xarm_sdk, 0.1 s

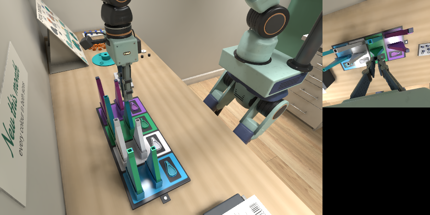R 577 8 174, 0 3 -100, 0 -100 -3, 10. Base. Camera 699 458 543, -35 -64 -68, -89 45 3
arm.set_servo_cartesian([577.4, 8.0, 174.1, -178.2, -0.1, 0.2])
arm.set_gripper_position(64)
base.move(0.0, 0.0, 0.0)

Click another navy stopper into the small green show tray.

arm.set_gripper_position(127)
base.move(-0.2, 0.0, 0.0)
